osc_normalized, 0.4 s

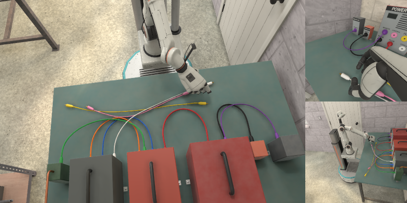R 462 229 853, -17 44 -88, 93 36 0, 18, tips 24 39 155, 24 95 156, 9 62 105, -14 57 94, -31 55 84. Base. Camera 1034 -56 2021, -40 -1 -92, 13 99 -7

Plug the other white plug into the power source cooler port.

[-0.064, 0.152, -0.132, -0.049, -0.025, -0.160, 0.75, 0.000, 0.006, 0.000, 0.000, -0.008, 0.000, 0.000, 0.000, 0.000, 0.000, 0.000, 0.000, 0.000, 0.000, 0.000, 0.000, 0.000, 0.000]
